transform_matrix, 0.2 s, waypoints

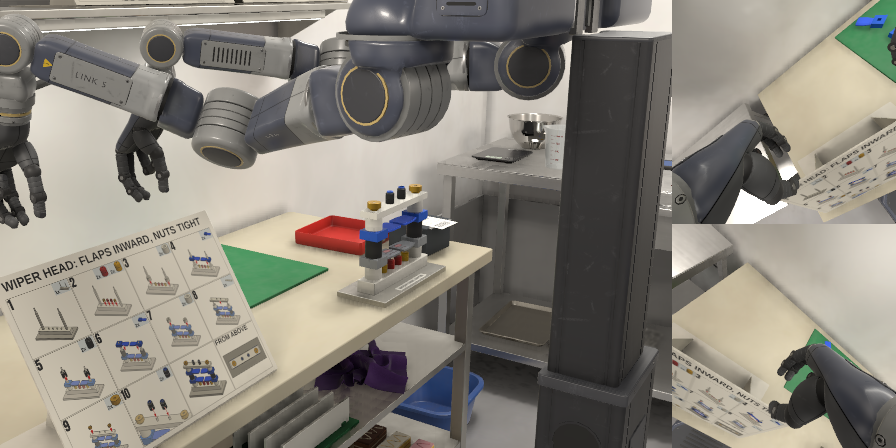R 604 104 1196, -37 -1 -93, 93 3 -37, 38, tips 15 20 124, 24 73 125, 7 74 125, -10 40 65, -22 39 59. L 597 344 1210, -37 -1 -93, -93 -2 38, 38, tips 15 -20 124, 24 -73 125, 6 -73 125, -10 -40 65, -22 -39 60. Base. Camera -368 1003 1509, 54 -80 -28, -83 -56 0
right matrix: -0.030 0.927 -0.374 0.604 1.000 0.028 -0.012 0.104 -0.001 -0.374 -0.927 1.196; gripper: 0.038; thumb: 0.015 0.020 0.124; index: 0.024 0.073 0.125; middle: 0.007 0.074 0.125; ring: -0.010 0.040 0.065; little: -0.022 0.039 0.059
left matrix: 0.026 -0.927 -0.375 0.597 -1.000 -0.022 -0.014 0.344 0.005 0.375 -0.927 1.210; gripper: 0.038; thumb: 0.015 -0.020 0.124; index: 0.024 -0.073 0.125; middle: 0.006 -0.073 0.125; ring: -0.010 -0.040 0.065; little: -0.022 -0.039 0.060
base: 0.000 0.000 0.000

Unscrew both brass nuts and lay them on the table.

right matrix: -0.030 0.927 -0.374 0.604 1.000 0.029 -0.009 0.103 0.002 -0.374 -0.928 1.197; little: -0.021 0.040 0.059
left matrix: 0.026 -0.927 -0.375 0.597 -1.000 -0.023 -0.012 0.342 0.002 0.375 -0.927 1.211; ring: -0.010 -0.040 0.066; little: -0.021 -0.039 0.060
base: -0.003 -0.020 0.000
